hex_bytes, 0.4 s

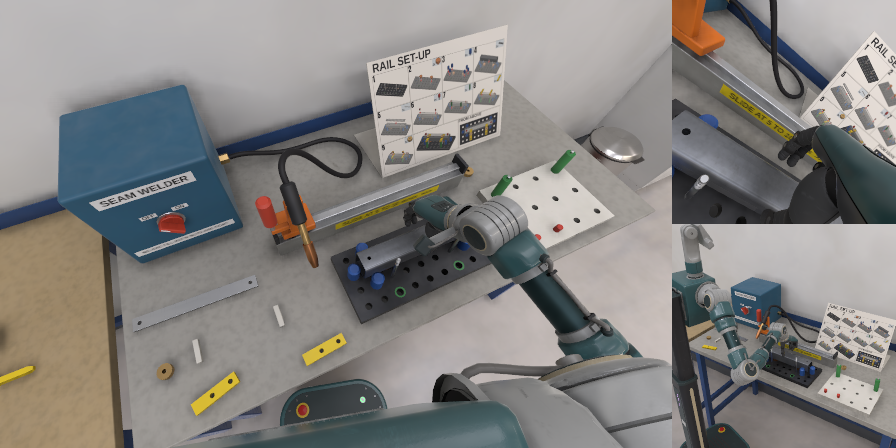R 183 597 328, 1 100 1, -38 0 93, 58, tips 15 10 125, 23 83 126, 7 83 125, -10 40 65, -22 39 60. Base. Head -9 59. Camera 702, 0 86 51, 100 0 0

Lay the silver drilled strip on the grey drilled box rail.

7F180780880080080063E800800800800800800800800800800800800800800800800800800800800
